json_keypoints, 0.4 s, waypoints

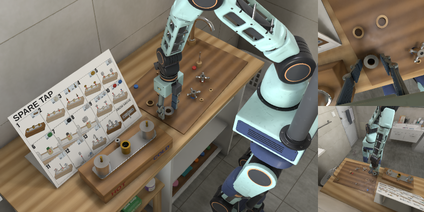R 384 126 39, 0 0 -100, -14 -99 0, 59. Base. Camera -144 858 1126, 40 -51 -76, -79 -61 -1
{"arm": {"points": [384.2, 125.8, 158.8, 389.6, 165.6, 39.0, 378.7, 86.9, 38.7]}, "base": [0.0, 0.0, 0.000]}

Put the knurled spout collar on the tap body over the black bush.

{"arm": {"points": [384.2, 125.7, 158.7, 387.7, 152.4, 38.8, 380.5, 100.5, 38.6]}, "base": [0.0, 0.2, 0.000]}
